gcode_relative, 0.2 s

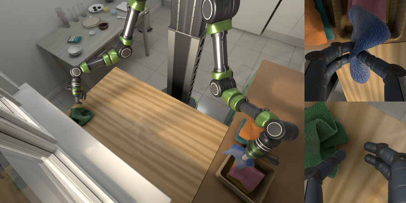R 637 -437 876, 15 -8 -99, -87 -49 -9, 30, tips 0 -24 146, 12 23 147, -12 23 147. L 438 628 1039, -16 5 -99, 94 -28 -17, 2, tips 0 9 142, 12 -9 145, -12 -11 145. Base. Camera 820 407 1833, -40 -35 -85, -57 82 -7

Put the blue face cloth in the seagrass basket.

T1 G91 G1 X0.0 Y0.0 Z0.0 A0.0 B0.0 C0.0 S29.8
T2 G91 G1 X-6.1 Y24.4 Z-0.4 A0.3 B0.7 C2.4 S0.0
